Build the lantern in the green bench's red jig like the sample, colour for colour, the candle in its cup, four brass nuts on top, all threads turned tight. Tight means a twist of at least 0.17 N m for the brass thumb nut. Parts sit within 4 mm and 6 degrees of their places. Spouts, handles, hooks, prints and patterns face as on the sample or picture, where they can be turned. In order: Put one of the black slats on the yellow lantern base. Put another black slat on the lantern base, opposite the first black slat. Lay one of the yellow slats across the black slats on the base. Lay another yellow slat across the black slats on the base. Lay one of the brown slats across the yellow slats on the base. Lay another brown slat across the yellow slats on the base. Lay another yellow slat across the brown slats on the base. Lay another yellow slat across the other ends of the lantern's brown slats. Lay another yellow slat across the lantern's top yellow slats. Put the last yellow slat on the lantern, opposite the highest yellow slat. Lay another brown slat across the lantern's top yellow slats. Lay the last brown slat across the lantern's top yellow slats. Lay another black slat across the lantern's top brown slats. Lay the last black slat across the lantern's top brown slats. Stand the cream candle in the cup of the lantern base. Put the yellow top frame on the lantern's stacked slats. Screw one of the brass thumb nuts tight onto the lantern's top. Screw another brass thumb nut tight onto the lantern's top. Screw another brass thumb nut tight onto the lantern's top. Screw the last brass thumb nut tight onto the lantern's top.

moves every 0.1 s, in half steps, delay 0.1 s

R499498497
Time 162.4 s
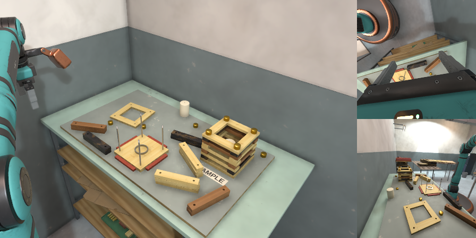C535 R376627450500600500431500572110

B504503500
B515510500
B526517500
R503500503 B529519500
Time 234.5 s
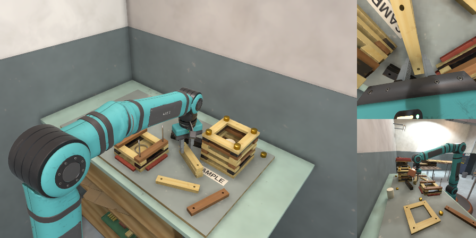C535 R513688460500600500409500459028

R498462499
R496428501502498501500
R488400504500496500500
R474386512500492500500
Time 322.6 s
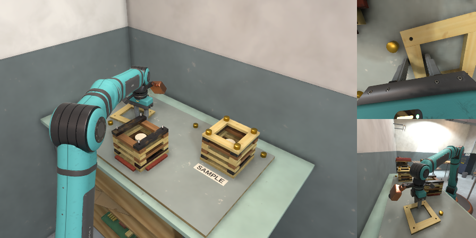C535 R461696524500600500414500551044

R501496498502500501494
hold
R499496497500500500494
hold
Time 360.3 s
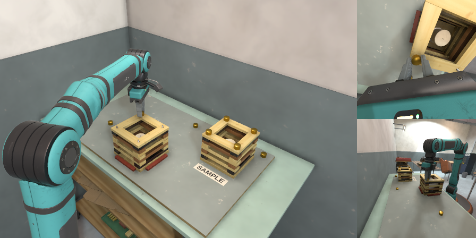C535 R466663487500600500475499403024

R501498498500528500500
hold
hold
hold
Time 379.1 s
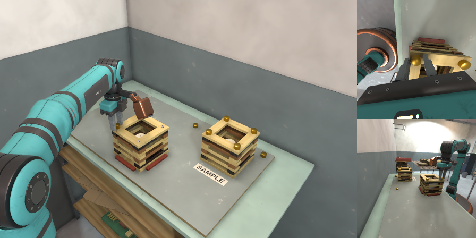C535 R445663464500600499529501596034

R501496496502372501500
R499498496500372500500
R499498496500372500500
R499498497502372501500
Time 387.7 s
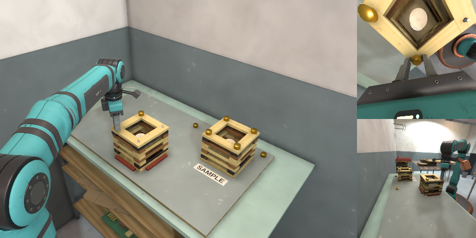C535 R445663464500600500542500409034

R499498497500384500500
R499498497500400500500
R501498498500436500500
R501496498500470500500
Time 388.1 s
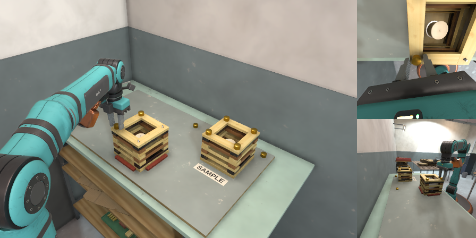C535 R445663463499600500591501459034

hold
R499498497501500498466
hold
hold
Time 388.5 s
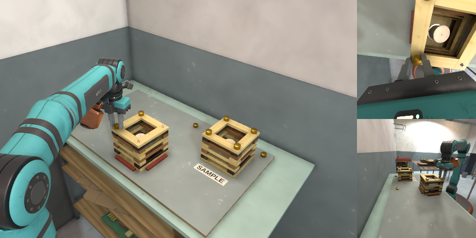C535 R445663464500600500594500465024

hold
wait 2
R499498496500532500500
R499498496500564500500
R499498496500596500500
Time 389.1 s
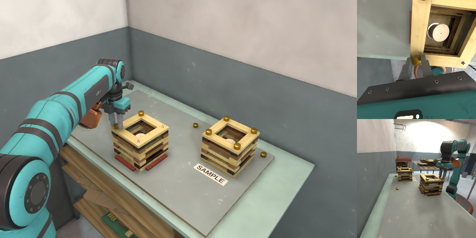C535 R445663464500600500586500450023

R499498496500610500500
R499498496500618500500
R499498497500618500500
R499498497500620500500
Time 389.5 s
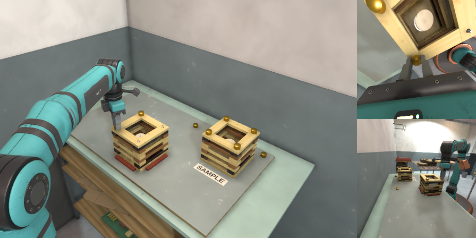C535 R445663463500600500541500409023

R499498497500620500500
R499498497500620500500
R499498497500620500500
R499498497500620500500
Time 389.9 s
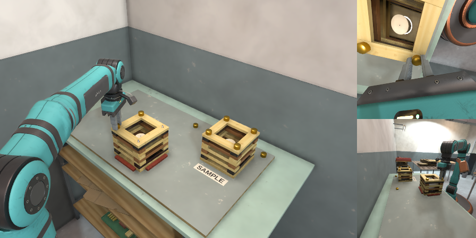C535 R445663463500600500468500405023

R499498497500620500500
R499496497500620500500
R498496499500620500500
R500496500500622500500
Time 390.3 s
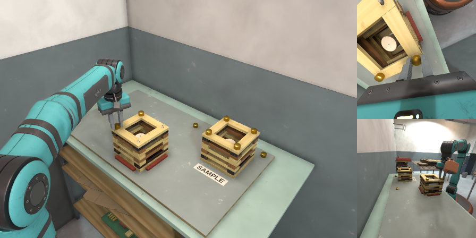C535 R445663463500600500412500453023

R500496500500618500500
R500496500500592500500
R500496500500560500500
R500496500502534501500
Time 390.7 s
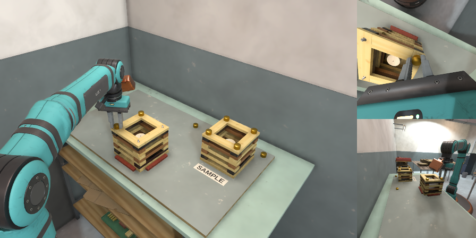C535 R445663463500600500401500515023

hold
hold
hold
R501496498500508500515
hold
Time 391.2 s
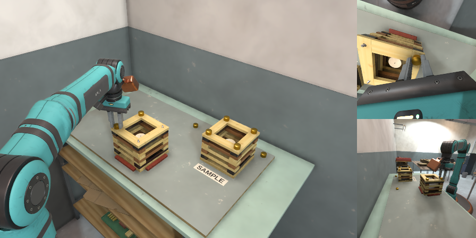C535 R445663463500600500402500521023

hold
hold
hold
hold
R499496496
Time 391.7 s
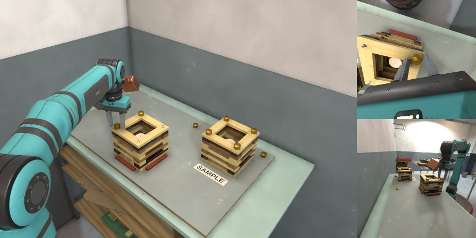C535 R445663464500600500403500523038

R499482496
R503466499
R518444509500492500500
R537432522502482501500
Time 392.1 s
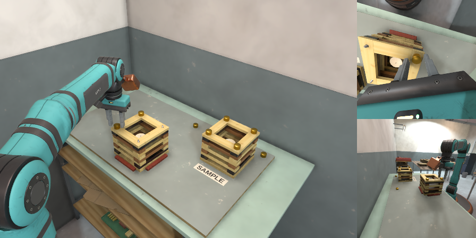C535 R445660463500600500403500524038

R559446536500472500500
R577470546500464500500
R588496552500458500500
R591508554500456500500
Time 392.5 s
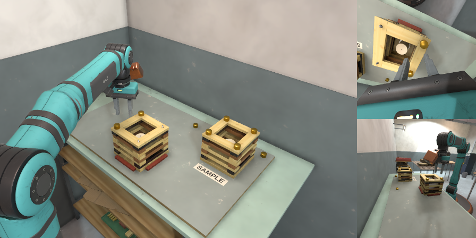C535 R455651469500600500400500508038

R590514551500456500500
R589518553501456498500
R589520553501458498500
R591520554503458499500
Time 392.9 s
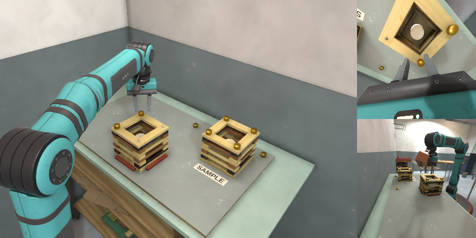C535 R473654481500600500403500477038

R591520554500458500500
R589520553500456500500
R589518553500456500500
R589518553500456500500
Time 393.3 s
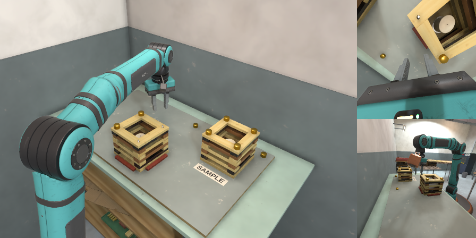C535 R490658491500600500413500451038

R592518552501458498500
R589520553501458498500
R589524553500458500500
R588530552500456500500
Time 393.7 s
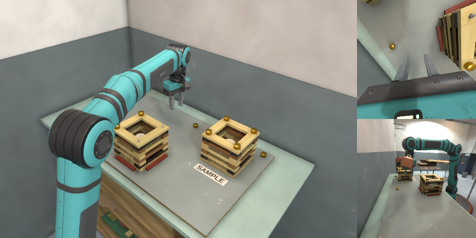C535 R505661500500600500427500432038

R586542550500460500500
R578554544503464499500
R560564534503472499500
R543568524500478500500
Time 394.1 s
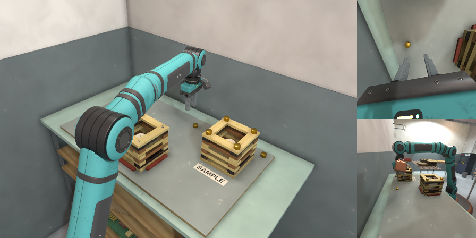C535 R520669510500600500447500415038

R523560512500488500500
R513550507500494500500
R504532499
R501518498
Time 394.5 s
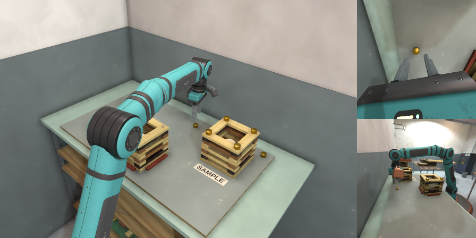C535 R526681514499600500456500410038

hold
hold
hold
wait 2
R501514496
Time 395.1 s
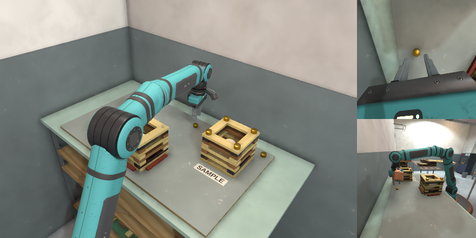C535 R526684514500600500456500410038

R501532498
R501550498
R499554497
R499546497
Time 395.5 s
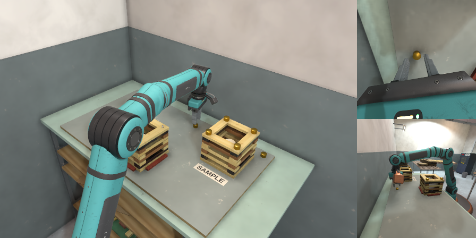C535 R526690514500600500456500410038

R499532497
R501514498
hold
hold
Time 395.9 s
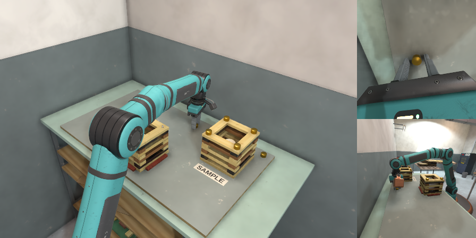C535 R526696514500600500456500410038

R499498497500500500462
hold
hold
hold
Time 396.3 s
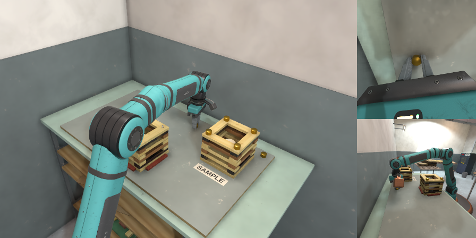C535 R526696514500600500456500410024

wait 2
R499482496
R496462492500496500500
R485436478500488500500
R470420458500478500500
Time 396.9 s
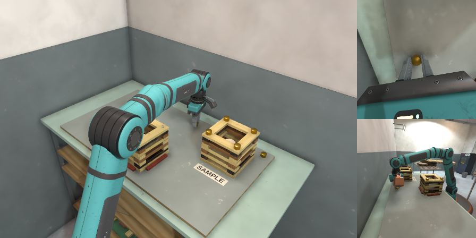C535 R526693513500600500457500410024

R456412440503468499500
R446414426500460500500
R440420419500458500500
R438426419499456502500
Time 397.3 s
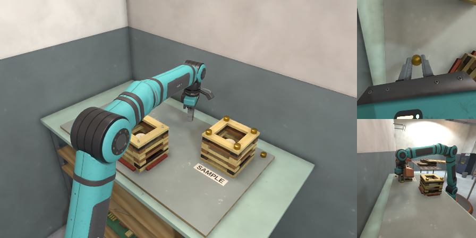C535 R518678502500600500477500403024

R438430419499456502500
R440432419500456500500
R440434419498456499500
R440434417498456499500
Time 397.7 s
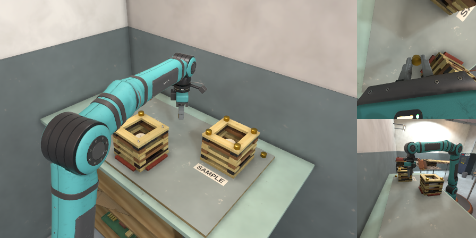C535 R505664486500600501509501400024

R441436420499456502500
R444438423499458502500
R449448433499464502500
R457458442500470500500
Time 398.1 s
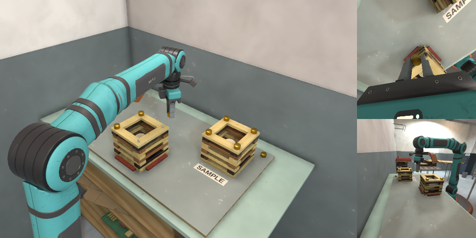C535 R496654474500600500533500405024

R467472456500478500500
R478482467500484500500
R488494481498490499500
R495502490
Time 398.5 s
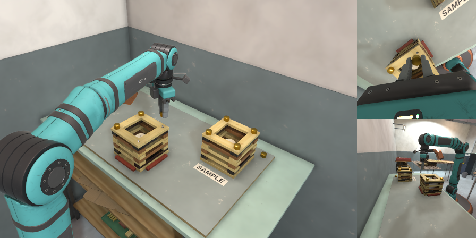C535 R490650467500600500545500411024

R498504495
hold
hold
hold
hold
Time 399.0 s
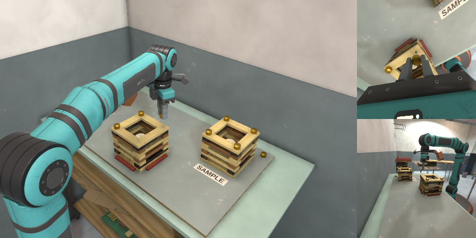C535 R490651466500600499547499411024

R499508497
R499522497502500501500
R499536497
R501540498
R499536497
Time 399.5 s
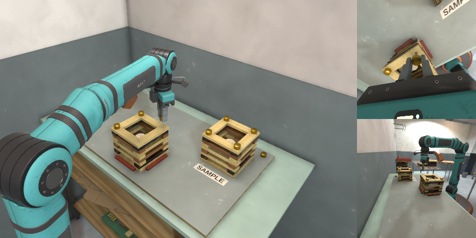C535 R490655466500600500546500411024

R501526498
R499516497
R501510498
R499508497
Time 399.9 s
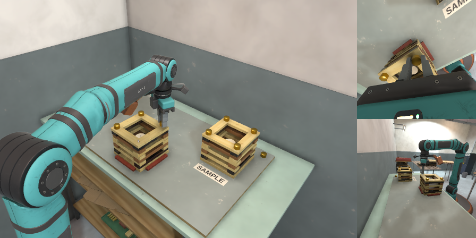C535 R490661466500600500546500411024

R499508497
hold
hold
hold
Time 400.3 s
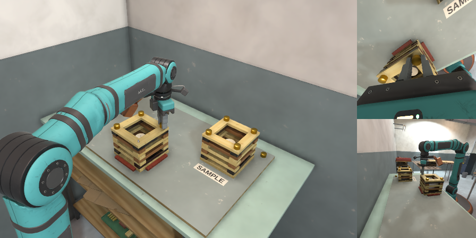C535 R490662466500600500546500411024

R501500498500532500500
R501500498500566500500
R501500498500598500500
R501500498502612501500
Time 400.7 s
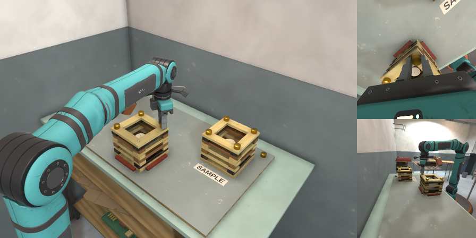C535 R490662466500600500530500405024

R501500498502620501500
R501500498500622500500
R501500498500622500500
R501500498501622498500
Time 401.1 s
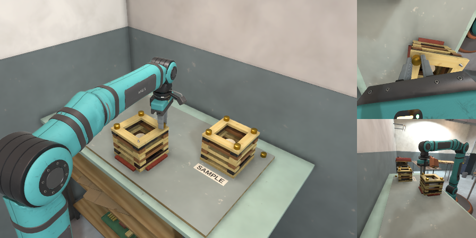C535 R490662466500600500450500413024

R501500498501622498500
R501500498501622498500
R501500498501622498500
R501500498501622498500
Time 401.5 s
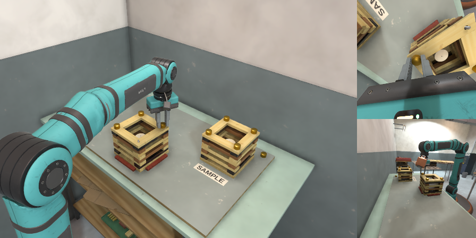C535 R490662466500600500407500464024

R501498498500622500500
R501498498500622500500
R501498498500622500500
R501498498498622499500
